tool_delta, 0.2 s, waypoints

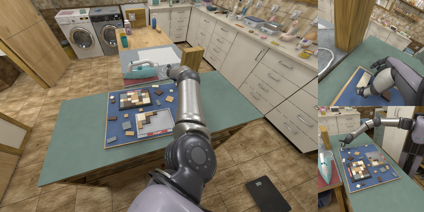R 163 588 698, -7 91 40, 99 0 16, 42, tips 13 2 104, 13 77 105, 5 36 62, -8 34 55. Base. Head -57 52. Camera 633, 0 79 61, 100 0 0

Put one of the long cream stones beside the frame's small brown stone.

R494498516499500502499t500500500i500500500m500500500r500500500 B500500500
